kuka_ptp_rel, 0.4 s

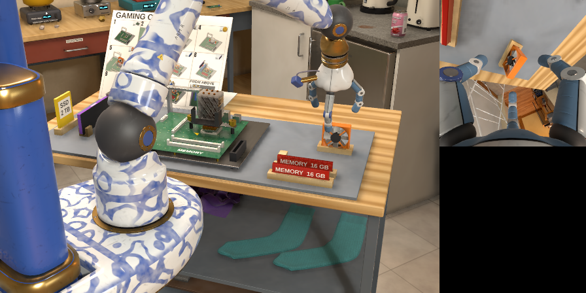R joints -9 35 -37 90 42 54 -65, 610 -112 126, 28 12 -95, 89 34 31, 96, tips 0 -56 147, 48 28 147, -48 28 147. Torso joints 567. Base. Camera -520 -761 638, 67 61 -43, 67 -74 -2

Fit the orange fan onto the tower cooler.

PTP_REL {A1 0.65, A2 0.69, A3 0.67, A4 0.28, A5 0.60, A6 -0.88, A7 -0.79}
GRIP(96.3)
